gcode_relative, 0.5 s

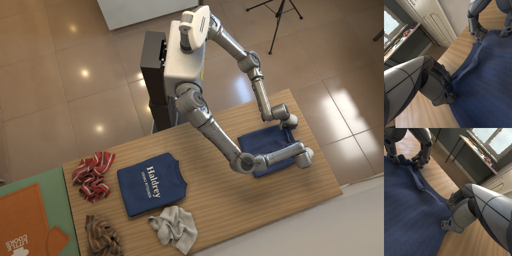R 745 -317 820, -4 -5 -100, 71 70 -6, 32, tips 14 25 134, 25 73 136, 6 73 136, -11 73 132. L 671 -141 819, -6 0 -100, -99 -8 6, 34, tips 14 -24 134, 25 -74 135, 6 -75 135, -11 -74 131. Base. Camera 142 -770 2459, -3 33 -94, 100 9 0

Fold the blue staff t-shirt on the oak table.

T1 G91 G1 X-3.7 Y-3.5 Z-0.4 A0.3 B-0.3 C0.0 S15.7
T1 M100 (thumb) 1.0 5.1 -0.1
T1 M100 (index) 0.1 -8.6 0.2
T1 M100 (middle) 0.0 -8.6 0.1
T1 M100 (ring) 0.0 -8.6 0.0
T2 G91 G1 X-5.8 Y-0.5 Z0.1 A0.1 B-0.3 C-0.1 S20.4
T2 M100 (thumb) -0.1 -3.5 -0.3
T2 M100 (index) 0.1 7.3 -0.2
T2 M100 (middle) 0.0 6.7 0.1
T2 M100 (ring) 0.0 7.6 0.1
